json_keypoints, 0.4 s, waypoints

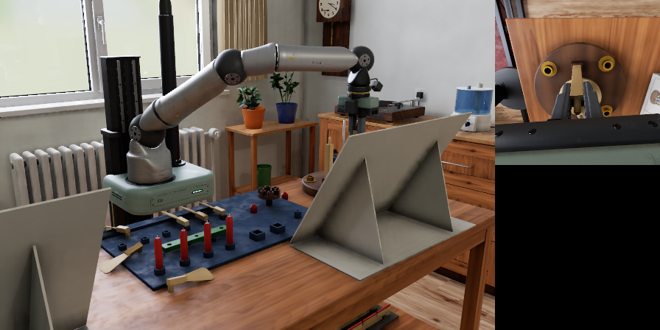R 553 413 147, 0 0 -100, 100 8 0, 15. Base. Camera 1387 -678 431, -75 61 -26, 63 77 -1
{"arm": {"points": [553.0, 412.7, 266.6, 535.7, 411.5, 146.6, 570.8, 414.3, 146.7]}, "base": [0.0, 0.0, 0.000]}

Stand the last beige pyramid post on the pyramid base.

{"arm": {"points": [553.2, 412.3, 257.9, 543.3, 411.7, 137.9, 563.4, 413.3, 137.9]}, "base": [0.0, -0.3, 0.000]}
